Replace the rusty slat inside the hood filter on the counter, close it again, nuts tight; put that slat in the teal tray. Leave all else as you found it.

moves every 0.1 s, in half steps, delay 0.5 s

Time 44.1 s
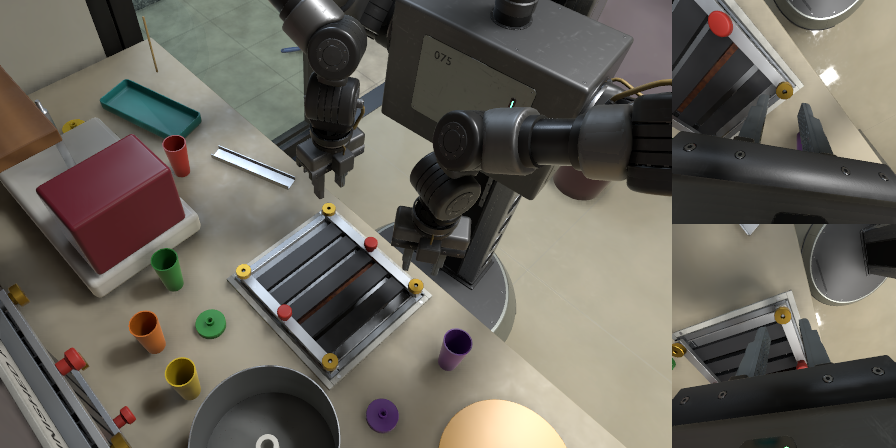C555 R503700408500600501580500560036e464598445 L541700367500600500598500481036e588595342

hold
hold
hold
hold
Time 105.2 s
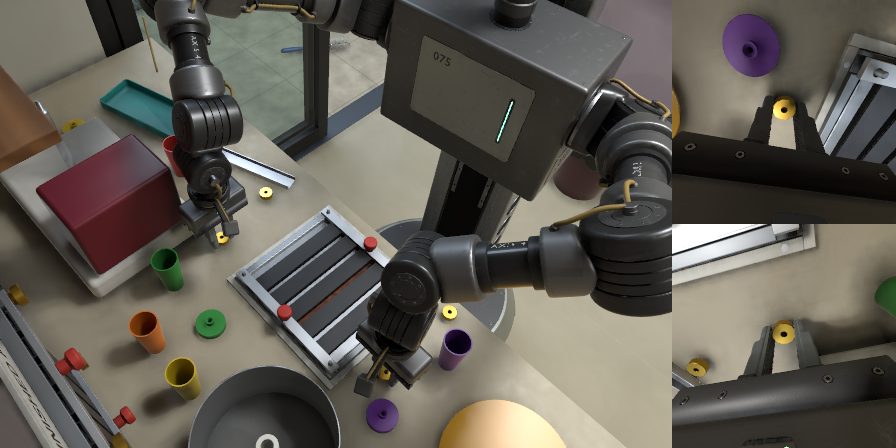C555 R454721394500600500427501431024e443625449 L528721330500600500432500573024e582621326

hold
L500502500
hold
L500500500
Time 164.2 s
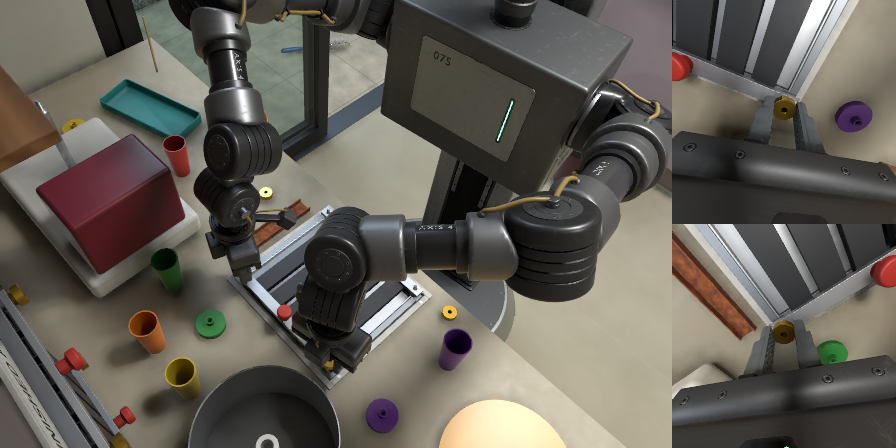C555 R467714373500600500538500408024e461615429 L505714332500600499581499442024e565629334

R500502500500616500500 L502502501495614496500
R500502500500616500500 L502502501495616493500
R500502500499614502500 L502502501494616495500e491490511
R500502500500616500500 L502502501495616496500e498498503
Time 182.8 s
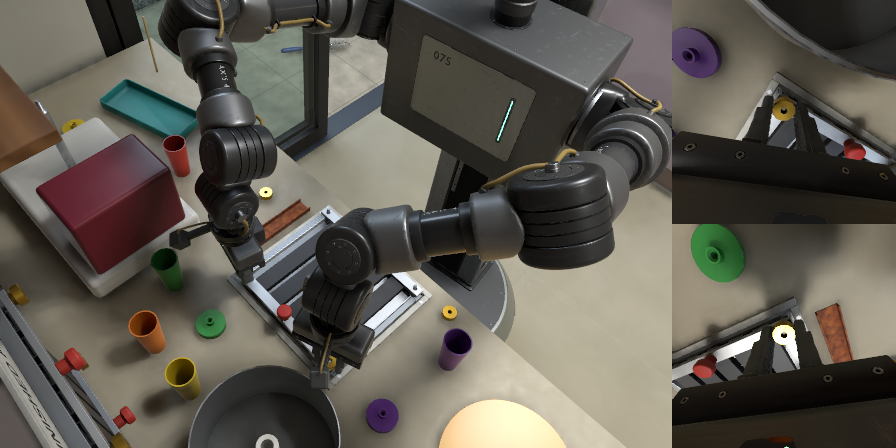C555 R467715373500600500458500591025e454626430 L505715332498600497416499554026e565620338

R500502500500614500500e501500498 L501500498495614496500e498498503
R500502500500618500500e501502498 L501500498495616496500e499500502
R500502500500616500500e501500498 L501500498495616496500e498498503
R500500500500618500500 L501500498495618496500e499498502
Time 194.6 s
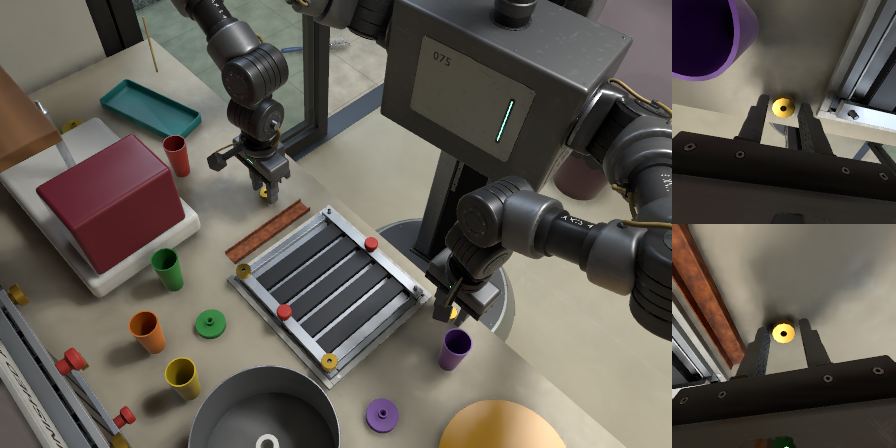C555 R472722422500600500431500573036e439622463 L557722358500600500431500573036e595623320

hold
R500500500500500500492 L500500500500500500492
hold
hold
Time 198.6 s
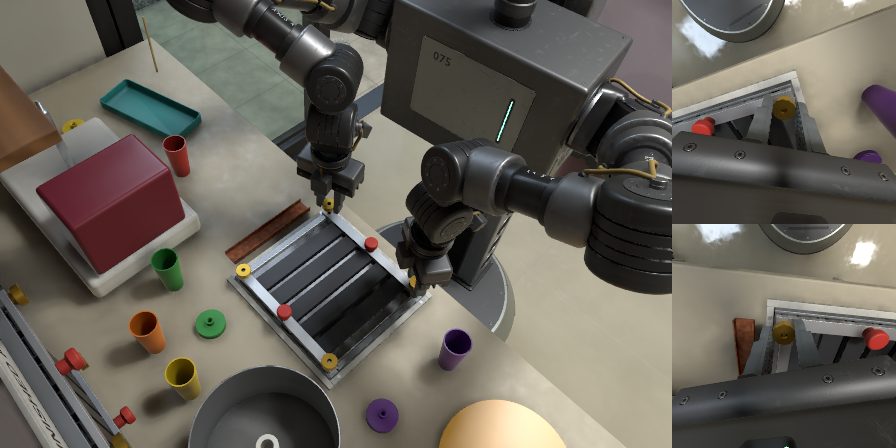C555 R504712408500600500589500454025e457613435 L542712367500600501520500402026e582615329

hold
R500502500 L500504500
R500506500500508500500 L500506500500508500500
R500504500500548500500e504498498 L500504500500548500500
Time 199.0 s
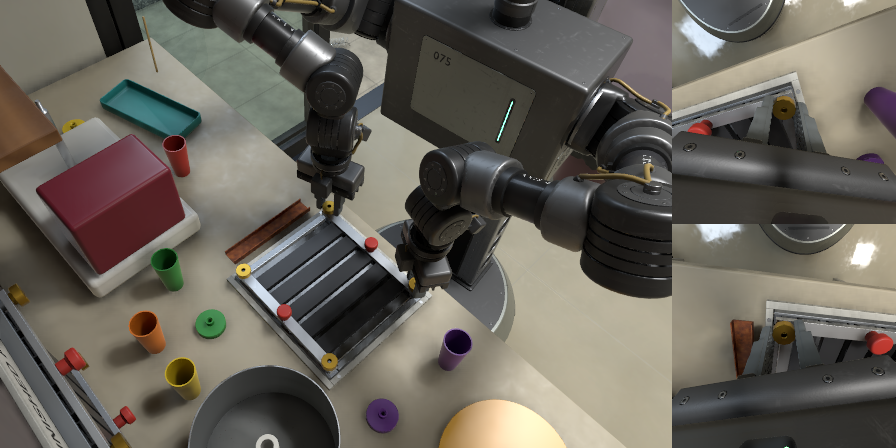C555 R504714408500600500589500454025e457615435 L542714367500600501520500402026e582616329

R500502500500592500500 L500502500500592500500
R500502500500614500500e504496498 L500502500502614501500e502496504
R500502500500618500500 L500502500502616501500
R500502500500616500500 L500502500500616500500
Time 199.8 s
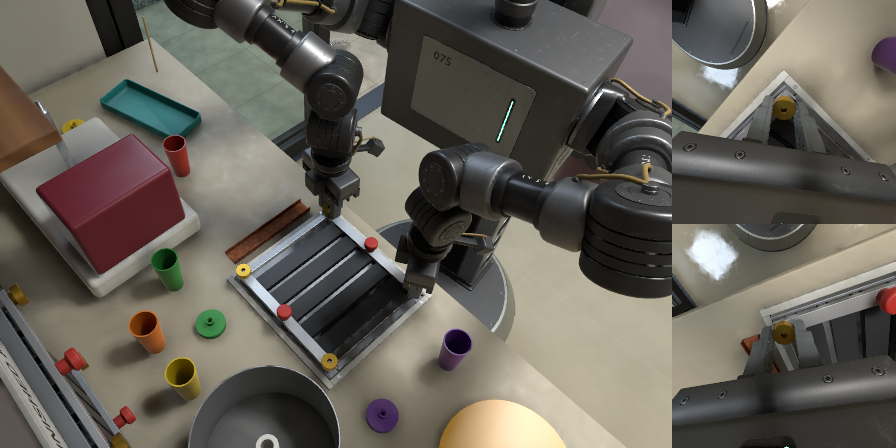C555 R504714408500600500549500413025e458614434 L542714367500600501463501407026e581616329

R500502500500618500500 L500502500499618502500
R500502500500616500500 L500502500500616503500
R500502500500618500500e500496500 L500502500502618501500e499496502
R499502502500618500500 L500502500500618500500
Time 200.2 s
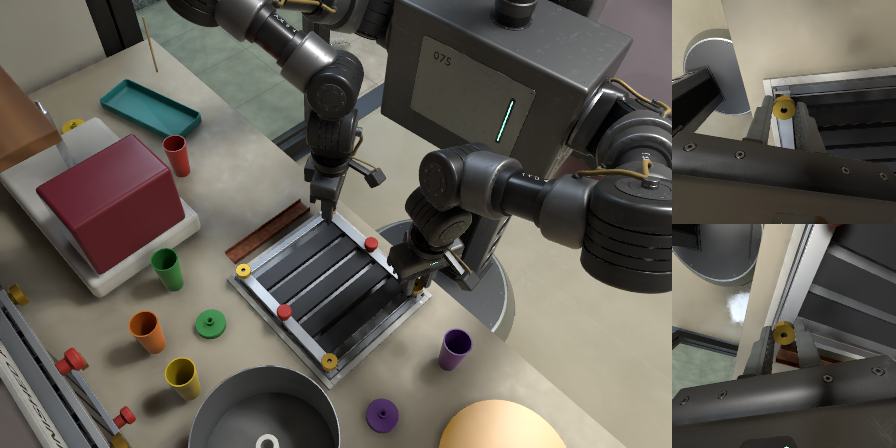C555 R504714408500600500465500407025e458614434 L542714367500600500405500469026e581616329

R499502502500616500500 L500502500500616500500
R499502502500616500500e502496501 L500502500502614501500e502498501
R499502502500618500500 L500502500502616501500
R499502502500616500500 L500502500500618500500
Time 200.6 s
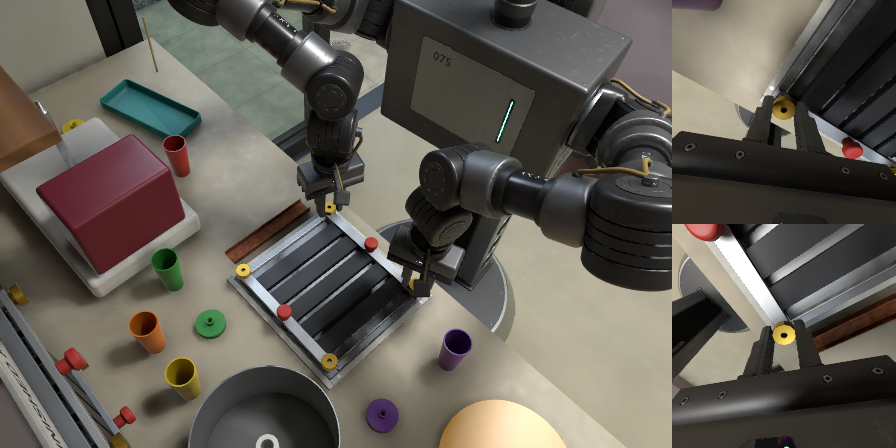C555 R504714408500600500405500468025e458613434 L542714367500600500416500554026e581615330

R499502502500614500500e502496501 L500502500500616500500
R499502502500616500500 L500502500502616501500
R499502502500616500500 L500502500500616500500e499498502
R499502502500616500500 L500502500500616500500
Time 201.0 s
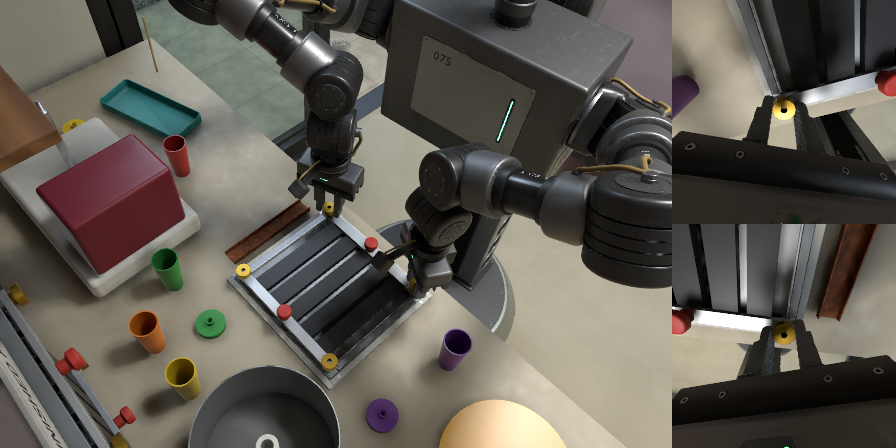C555 R504715408500600500415500553025e459612434 L542714367500600500488500599026e581614330

R500502500500616500500e503496500 L500502500500616500500e500494503
R500502500500618500500 L500502500500618500500
R500502500500618500500e503496500 L500502500500618500500
R500502500500616500500 L500502500500616500500
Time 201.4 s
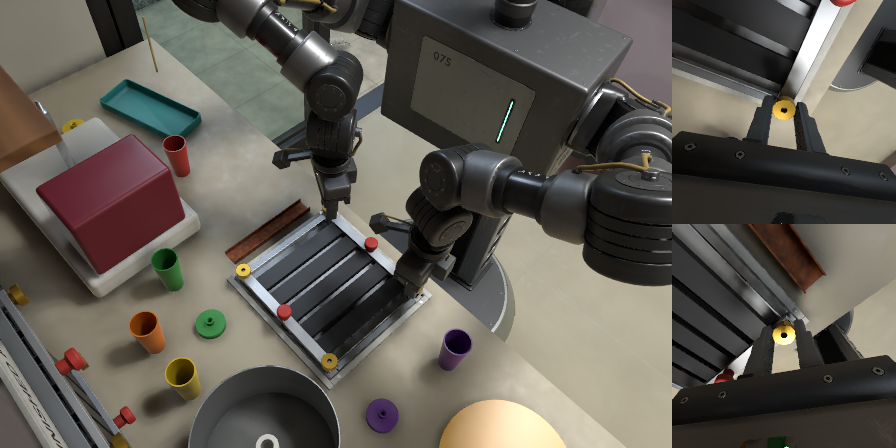C555 R504715408500600500487500599025e459612434 L542714367500600500569500572026e582614330

R500502500500602500510 L500502500500602500510e499496502
R500502500500518500509 L500502500500518500508
R500502500500432500500e501500498 L500502500500432500500
R501502498500390500500 L500500500500392500500
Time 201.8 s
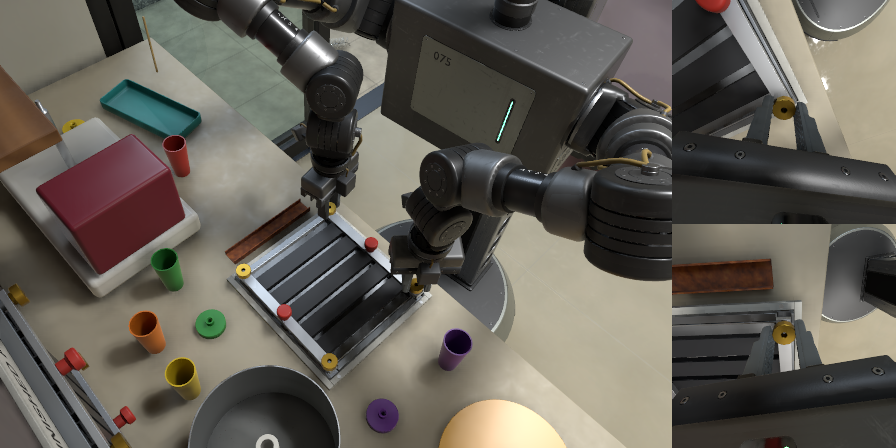C555 R504715408500600500568500573025e460611434 L542714367500600500600500492026e581613331

R501500498500384500500 L500498500500384500500e501500498
R500498500500382500500 L500500500500382500500
R499498502500384500500e499500502 L499500502500384500500
R500500500500384500500 L499500502500382500500
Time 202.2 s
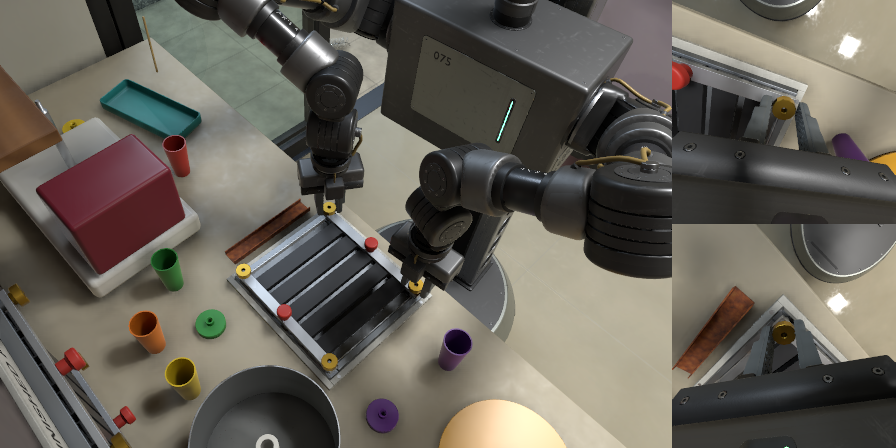C555 R504715408500600500597500525030e460611434 L542715367500600500580500440036e581613331

R500500500500384500500e500500500 L500500500500382500500e503500500
R500500500500384500500 L501500498500384500500
R500500500500384500500 L502500501500384500500
R500500500500384500500e498502499 L502500501500384500500e501502498
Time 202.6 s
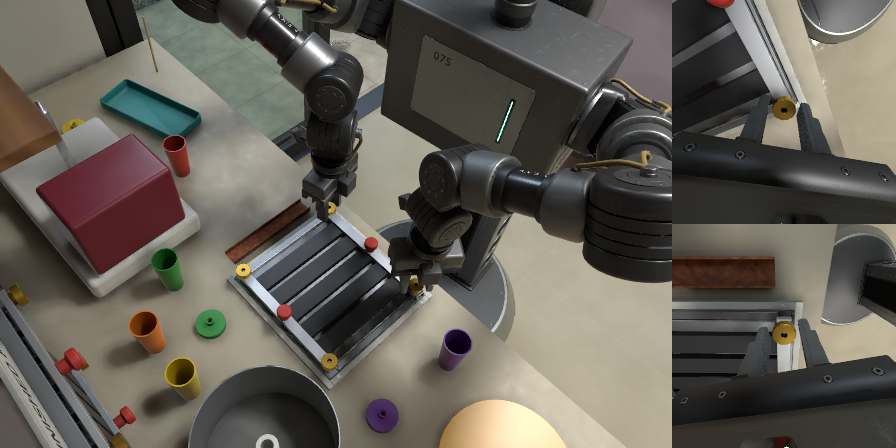C555 R504715408500600500546500589034e459612434 L542715367500600500598500520034e581613331

R500500500500384500500 L500500500500386500500
R502500501500382500500 L500500500500384500500
R502500501500384500500e499502502 L500500500500384500500e498500499
R500500500500384500500 L500500500500384500500
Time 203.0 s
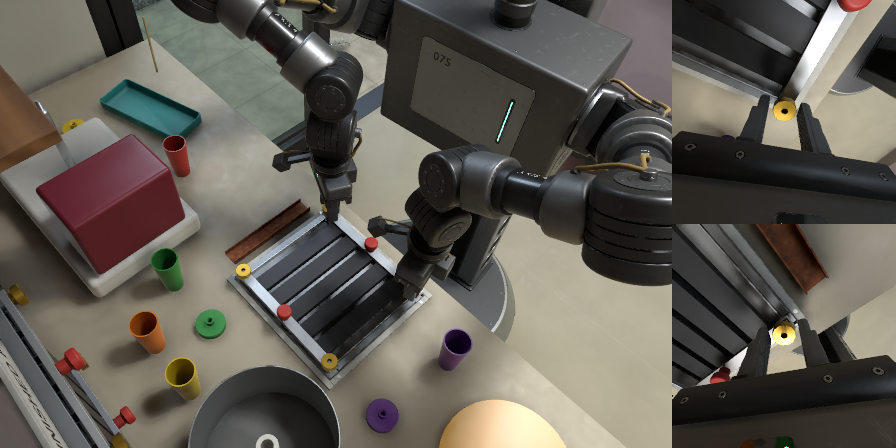C555 R504715408500600500460500592034e459612434 L542715367500600500546500589034e581614330

R500500500500382500500e497500500 L500498500500382500500
R500500500500384500500 L500500500501382498500
R500500500500384500500e499500502 L500500500501384498500e497502500
R500500500500382500500 L500500500500384500500
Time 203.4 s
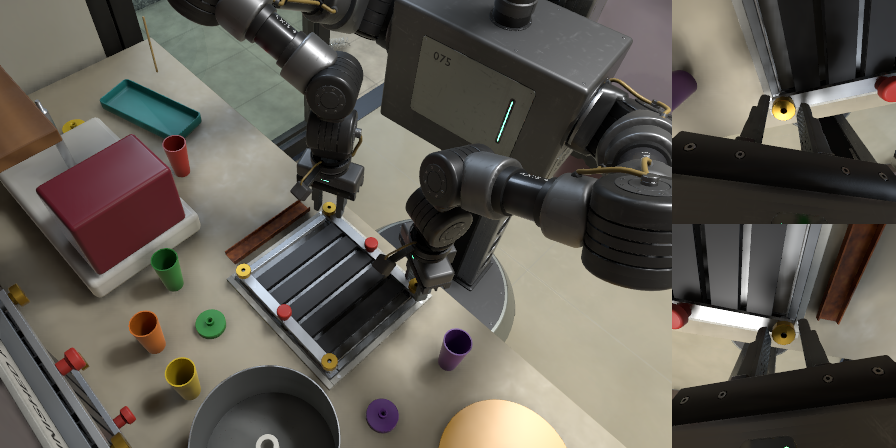C555 R504715408500600500404500527034e458613434 L542715367500600500461500592034e581615330

R500500500500384500500 L500500500498384499500
R500500500500384500500e497502500 L502500501501384498500e497502500
R500500500500382500500 L500500500500382500500
R500500500500384500500 L500500500500384500500
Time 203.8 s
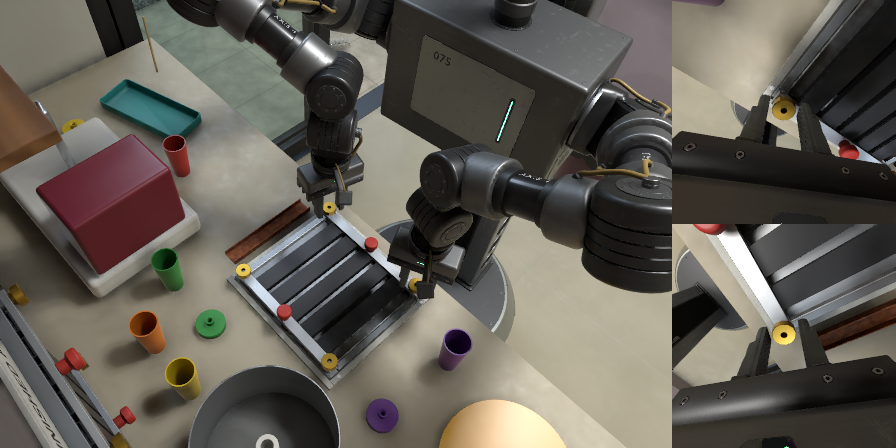C555 R504715408500600500417500444034e458614434 L542715367500600501404500529034e582616329

R500500500500384500500e499502502 L502500501501384498500e500504500
R500500500500384500500 L500500500501384498500
R502500501500402500484 L500500500500400500484
R502500501500482500500 L500500500500482500500
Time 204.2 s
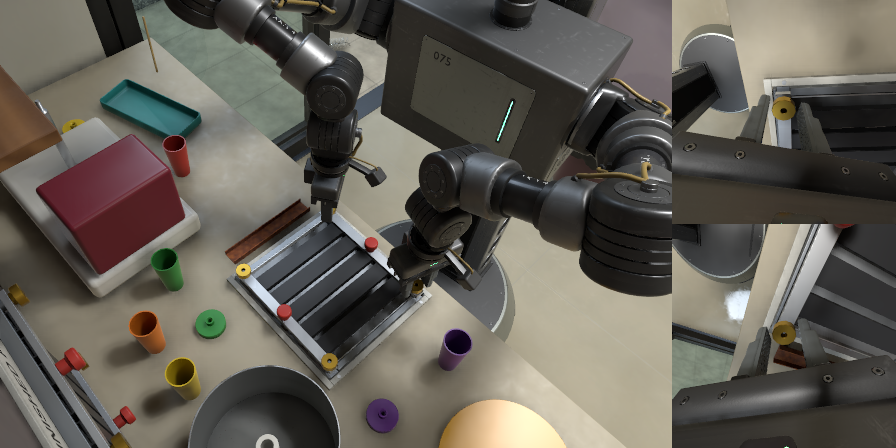C555 R504715408500600500491500400034e458614434 L542715367500600501417500445034e581616329

R500500500500568500500e506494499 L500500500500568500500e498494506
R500500500500610500500 L500500500500610500500
R500500500500616500500 L500500500499616502500
R500500500500618500500e503496500 L500500500499618502500e499496504
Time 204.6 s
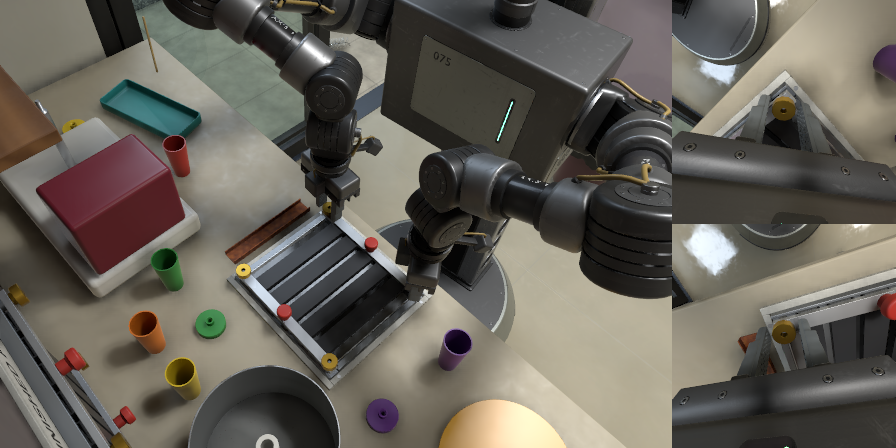C555 R504715408500600500572500430034e457615434 L542715367500600501490501400034e582617329

R499500502500616500492 L500500500500616500500
R499500502500616500500e502494501 L500500500500616500500
R499500502500616500500 L500500500499616502500
R499500502500618500500 L500500500499618502500e499494504
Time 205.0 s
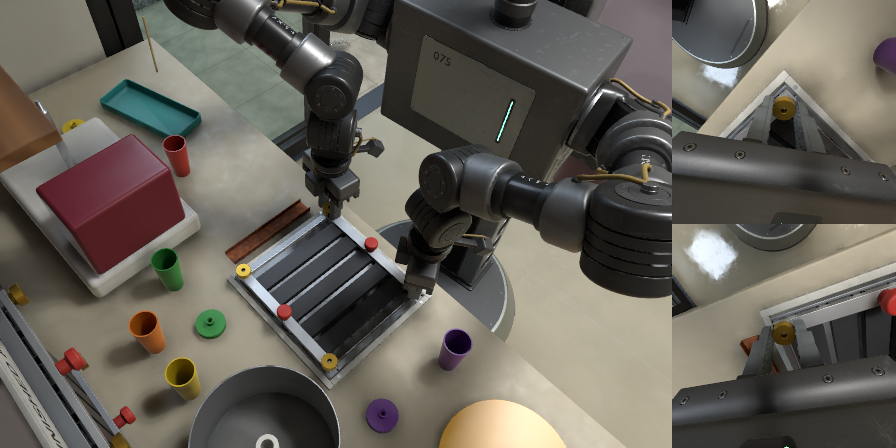C555 R504715408500600499550500413026e458615434 L542715367500600501464501407025e581617329

R499500502500618500500 L500500500500618500500
R499500502500616500500e502494501 L500500500500616500500
R499500502500616500500 L500500500500616500500
R499500502500618500500 L500500500500618500500e500492503
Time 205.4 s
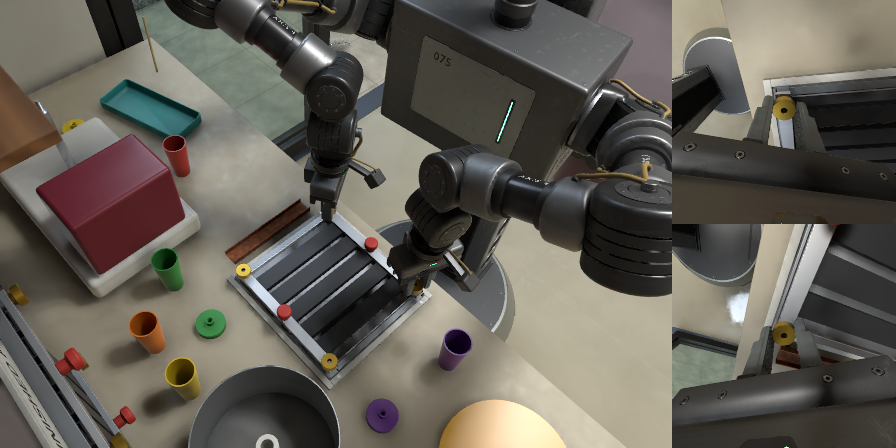C555 R504715408500600500465500406026e458614434 L542715367500600501405500469025e581616329

R499500502500616500500 L500500500502616501500
R499500502500616500500e502494501 L500500500502616501500
R499500502500616500500 L500500500502616501500
R500500500500616500500e503494502 L500500500500616503500e500494503
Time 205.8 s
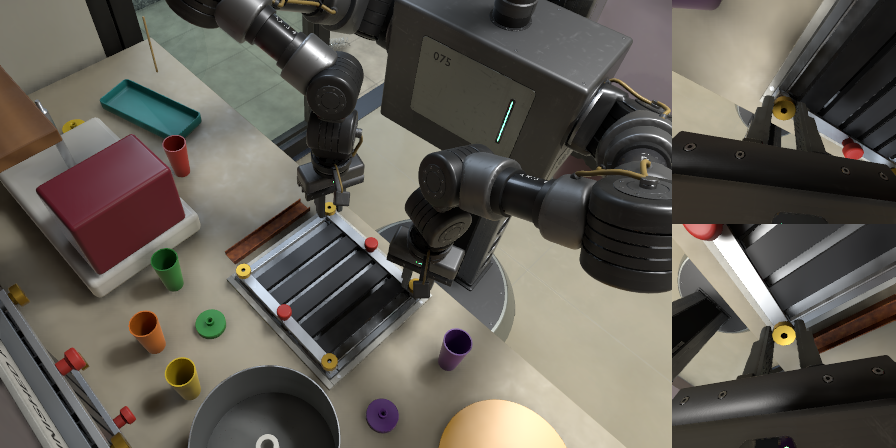C555 R504715408500600500405500468026e458614434 L542715367500600500415500553025e581615330

R500500500498616499500 L500500500500616500500
R500500500500618500500 L500500500500618500500
R500500500500618500500e502494501 L499500502500618500500
R500500500500616500500 L499500502502616501500
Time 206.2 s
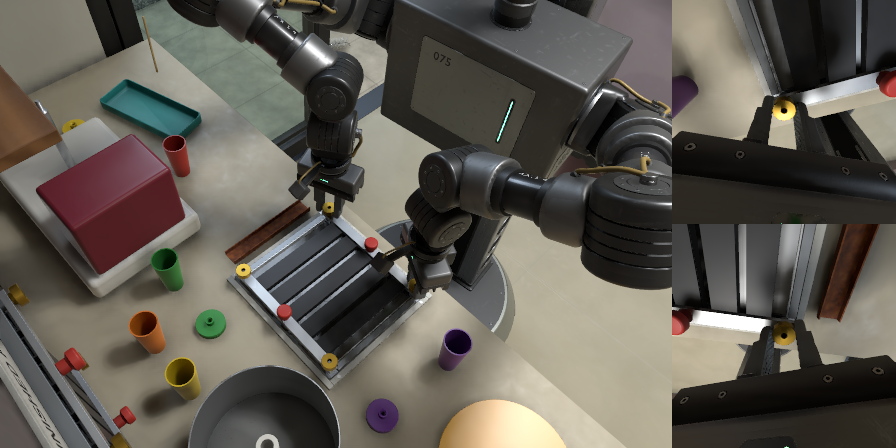C555 R504715408500600500415500553026e459613434 L542715367501600500488500599025e581615330

R500500500500618500500 L500500500502618501500e500494503
R500500500500616500500 L500500500500616500500
R500500500500616500500e504494501 L500500500500616500500
R500500500500616500500 L500500500500616500500
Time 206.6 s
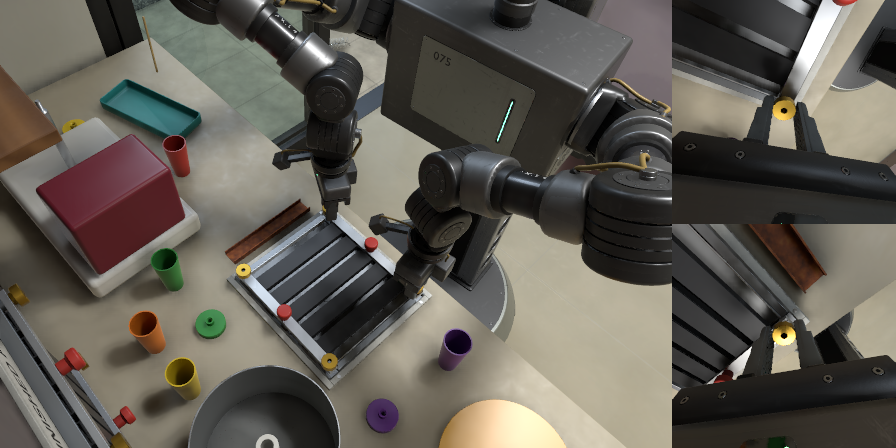C555 R504715408500600500487500599026e459613434 L542715367500600500569500572025e581614330

R500500500500610500500 L500500500500610500500
R500500500500568500500 L500500500500568500500e500496503
R500500500500524500500 L500500500500524500500
hold
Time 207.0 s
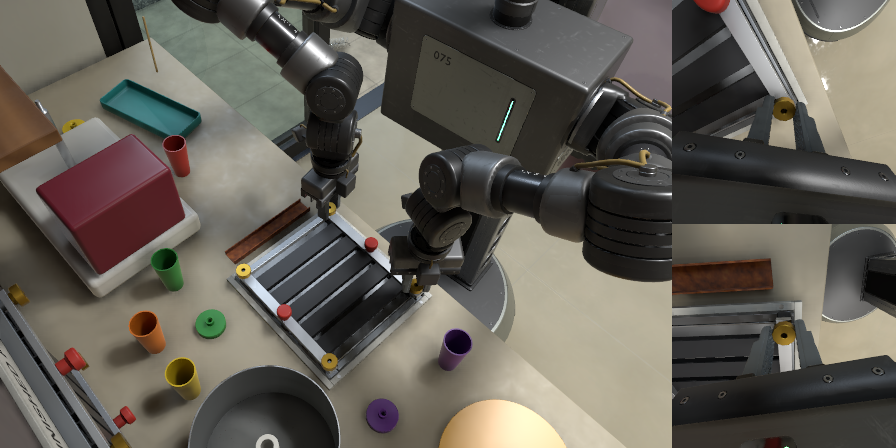C555 R504715408500600500568500573026e459612434 L542715367500600500600500493024e581613331

hold
R500500500500450500510e503496500 L500500500500450500510
R500500500500402500508 L500500500500402500500
R500500500500384500500 L500500500500384500500
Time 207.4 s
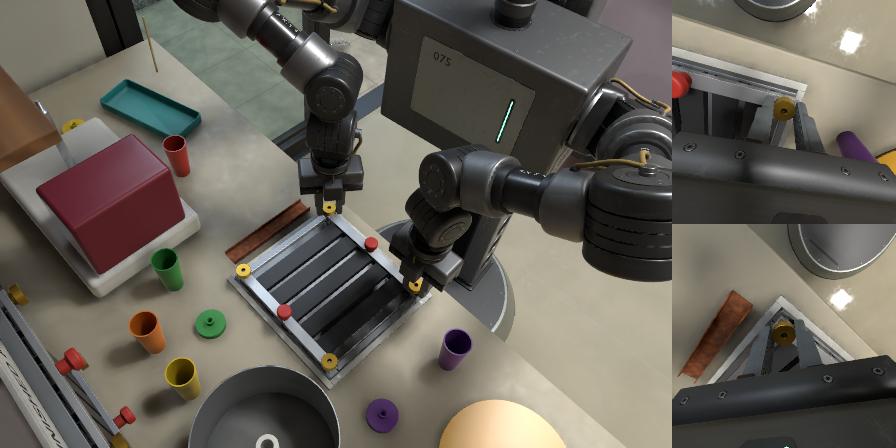C555 R504715408500600500600500510026e460611434 L542715367500600500570500428024e581613331

R500500500500384500500e497500500 L500500500500384500500e500500500
R500500500500384500500 L500498500500384500500
R500498500500384500500 L500498500500386500500
R500500500500384500500e497502500 L500500500500384500500e500502497
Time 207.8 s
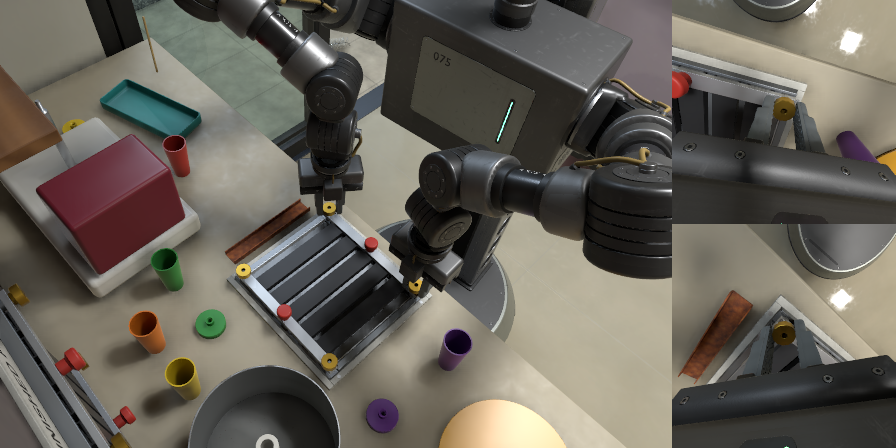C555 R504715408500600500598500522026e460611434 L542715367500600500578500438024e581613331

R500500500500384500500 L500500500500382500500
R500500500500384500500 L500500500500384500500
R500500500500384500500e499502502 L499500502500384500500e500502500
R500500500500384500500 L500500500500384500500
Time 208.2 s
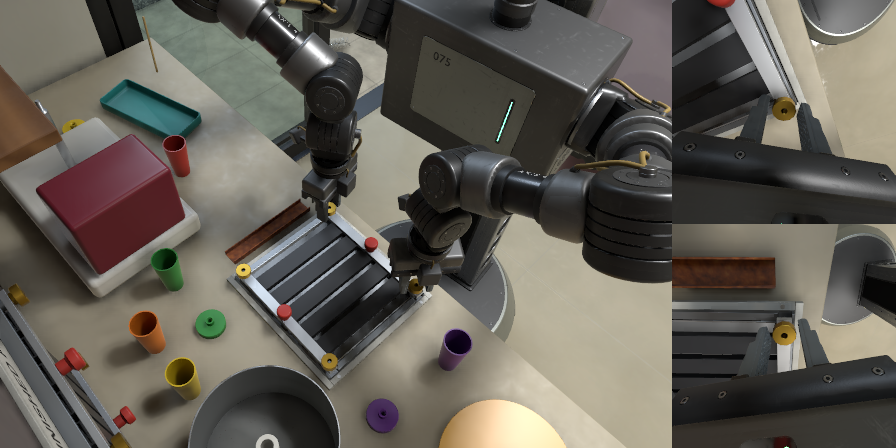C555 R504715408500600500545500589034e460612434 L542715367500600500598500521034e581613331

R502500501500384500500 L502500501500384500500
R500500500500384500500e497500500 L502500501501384498500e498502499
R500500500498382499500 L500500500501382498500
R500500500498384499500 L498500499498384499500
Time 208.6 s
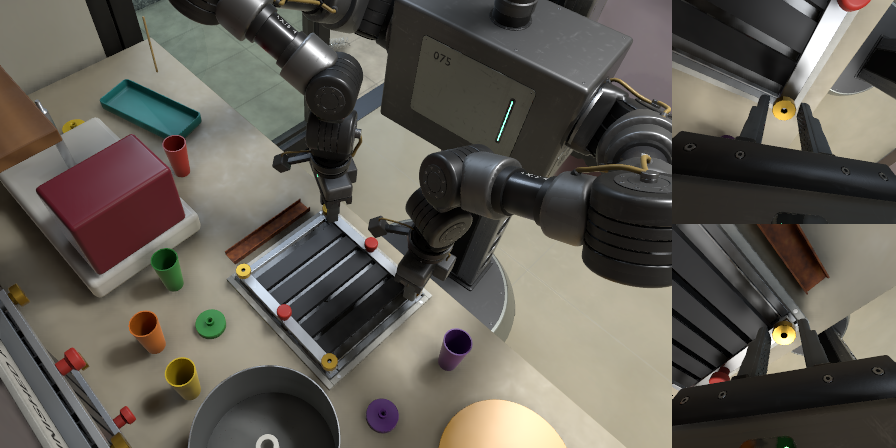C555 R504715408500600500460500592034e459613434 L542715367500600500546500589034e581614330

R500500500500384500500e500500500 L500500500498384499500e498502499
R500500500499382502500 L500500500500384500500
R502498501499382502500 L502500501500384500500e501500498
R500498500500384500500 L500500500500384500500
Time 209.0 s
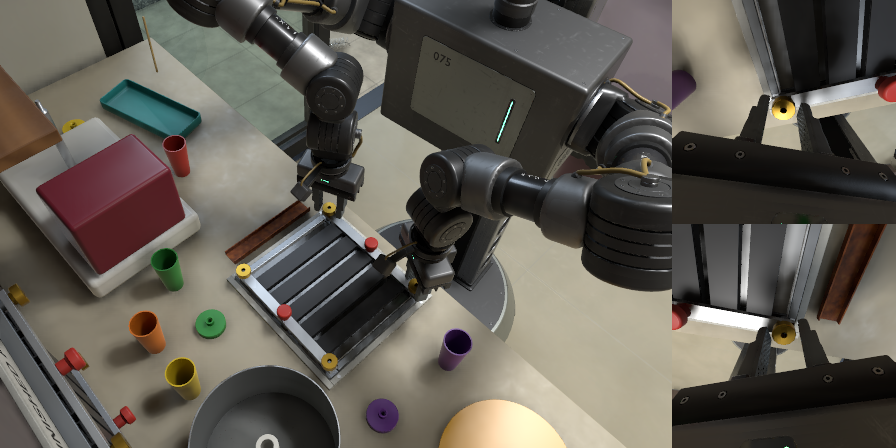C555 R504715408500600500404500528034e459613434 L542715367500600501461499592034e581615330

R500500500500384500500e500502500 L500498500500382500500
R500502500500384500500 L500500500500382500500
R500500500502382501500 L500500500501382498500e499500502
R500500500502384501500 L500500500501384498500
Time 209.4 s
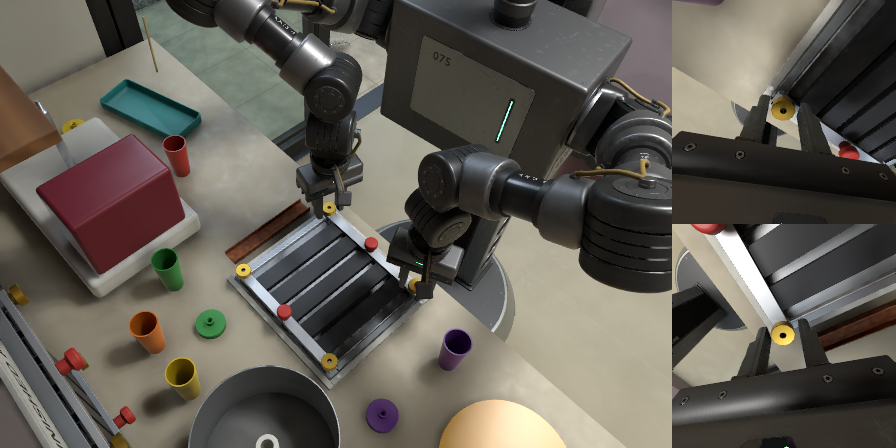C555 R504715408500600500418500443034e458614434 L542715367500600500404500529034e581616329

R500500500500386500500e500500500 L500500500498386499500
R500500500500384500500 L502500501500384500500
R500498500500398500484 L502500501500398500484
R502500501500482500500 L500500500500482500500e499498502
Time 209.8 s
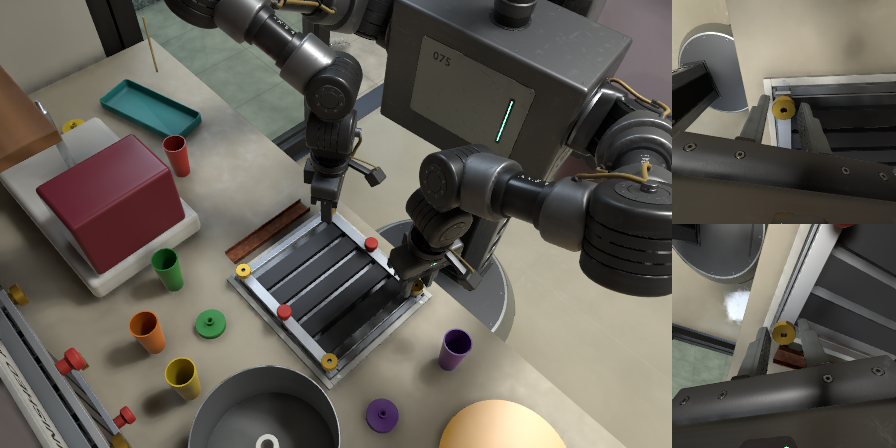C555 R504715408500600499491499400034e458614434 L542715367500600500417500444034e581617329

R500500500500568500500 L500500500500570500500
R499500502500610500500e504494501 L499500502500610500500
R500500500500618500500 L500500500500616500500
R500500500500616500500 L500500500500616500500e500494503
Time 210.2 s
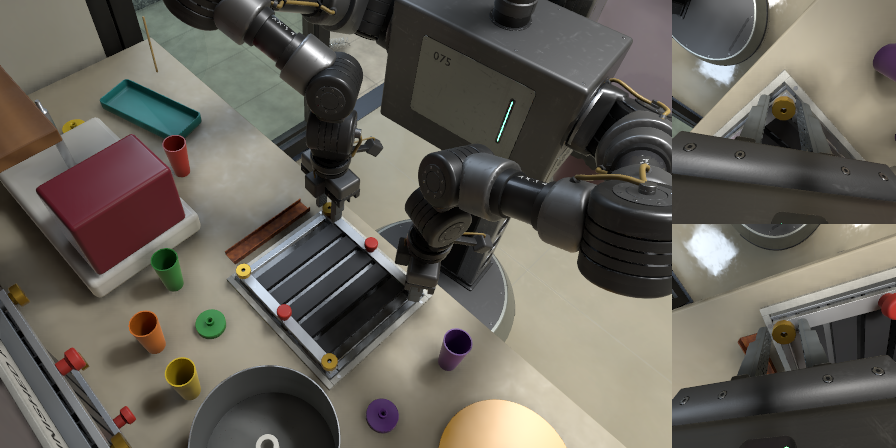C555 R504715408500600500571500430034e458615434 L542715367500600500490500400034e581617329

R500500500500616500500 L500500500500616500493
R500500500500616500500e502494501 L500500500500616500504
R500500500500616500500 L500500500500616500500
R500500500500616500500e502494501 L500500500500616500500e500494503
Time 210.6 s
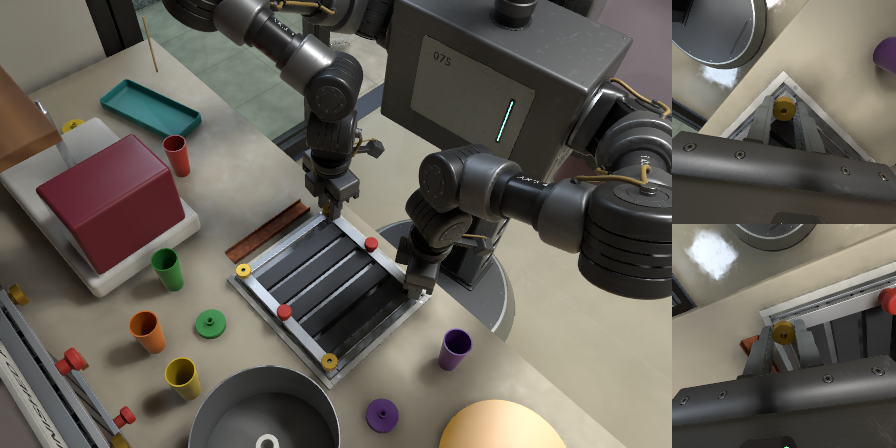C555 R504715408500600500549500413026e458615434 L542715367500600500463500407025e581617329

R500500500500618500500 L500500500500618500500
R500500500500618500500 L500500500502618501500
R500500500500618500500e502494501 L500500500502618501500e500494503
R500500500500616500500 L500500500500616500500
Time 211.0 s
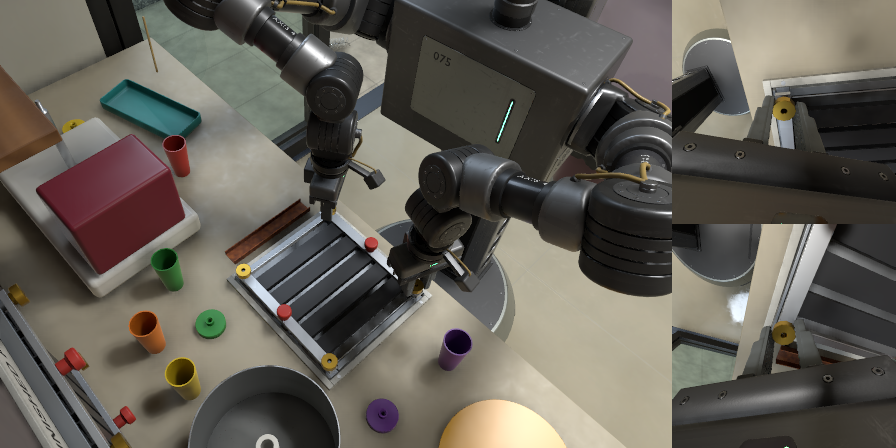C555 R504715408500600500464500407026e458614434 L542715367500600500405500469025e581616329

R500500500500614500500 L500500500499614502500
R500500500500614500500e503494500 L500500500502616501500
R500500500500618500500 L500500500502618501500
R500500500500616500500 L500500500500614500500e499494504
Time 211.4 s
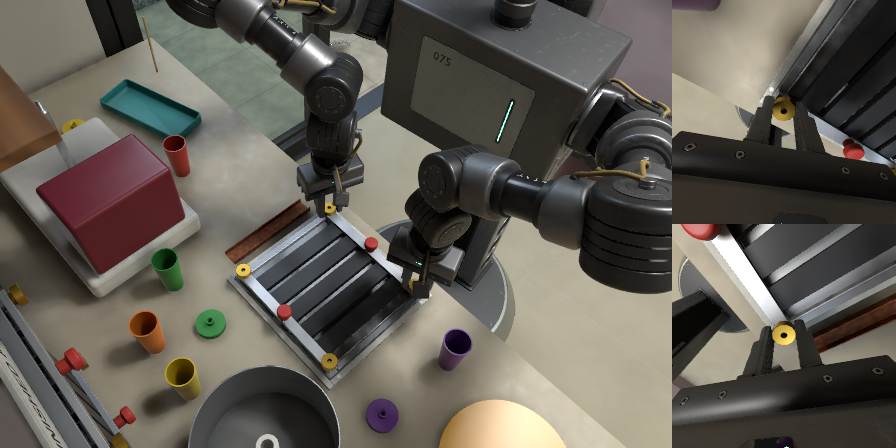C555 R504715408500600500405500469026e458614434 L542715367500600500416500554025e581616329

R500500500500616500500 L500500500500616500500
R500500500500618500500e504494501 L500500500500618500500
R500500500500616500500 L500500500500616500500
R500500500500614500500 L500500500502614501500e500494503
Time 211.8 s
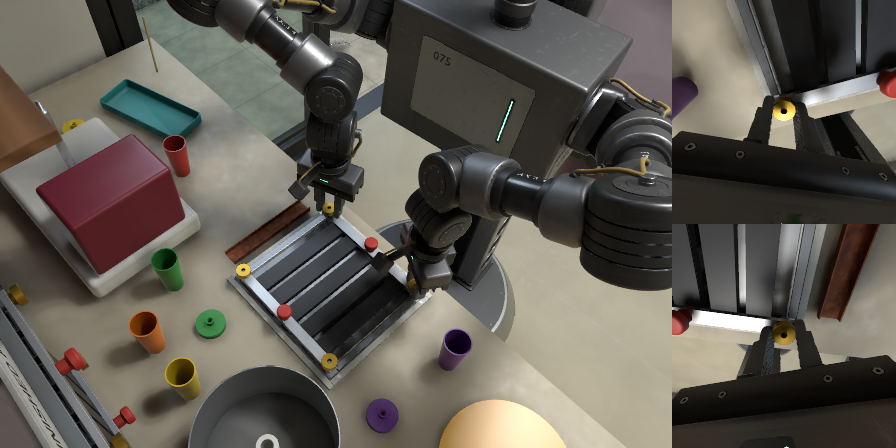C555 R504715408500600500415500553026e459613434 L542715367500600500489500599024e581615330

R500500500500618500500 L500500500502618501500
R500500500500618500500e504494501 L500500500499618502500
R500500500500616500500 L500500500499616502500
R500500500500618500500 L500500500502618501500e502496501
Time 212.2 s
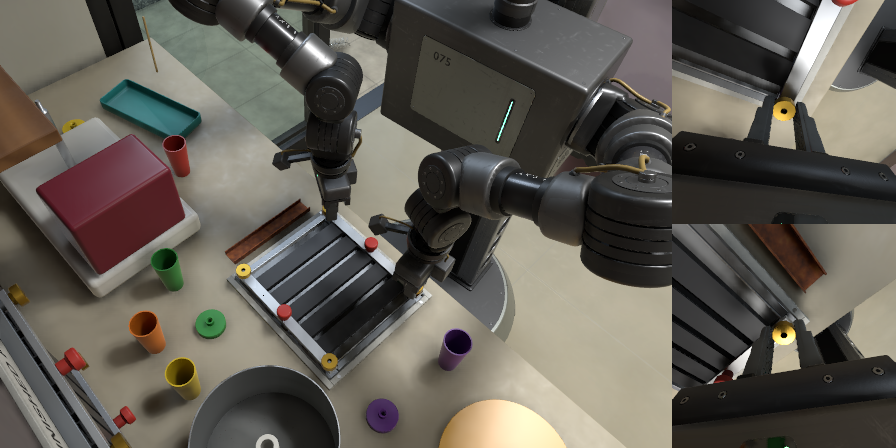C555 R504715408500600500487500599026e459612434 L542715367500600500569499572024e581614330

R500500500500602500510 L500500500502602501510
R500500500500520500508 L500500500500520500500
R500500500500430500500e500498503 L500500500500430500500
R500498500500390500500 L500498500500390500500
